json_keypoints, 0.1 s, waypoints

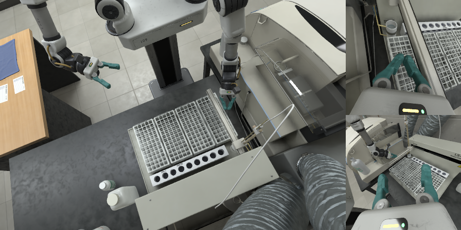R 311 -276 473, 61 73 -29, 78 -62 8, 72. L 517 132 201, 73 -34 -60, -42 -91 0, 0. Camera 767 -140 1072, -34 2 -94, 37 92 -11
{"right": {"points": [237.8, -364.4, 507.5, 275.6, -247.9, 468.8, 347.3, -304.9, 476.4]}, "left": {"points": [429.5, 172.8, 273.5, 512.4, 123.4, 201.5, 520.8, 141.6, 201.4]}}

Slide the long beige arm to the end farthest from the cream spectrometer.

{"right": {"points": [290.5, -377.3, 485.4, 323.3, -265.7, 430.8, 394.3, -324.1, 431.5]}, "left": {"points": [431.5, 116.6, 273.6, 514.3, 67.1, 201.6, 522.7, 85.3, 201.5]}}
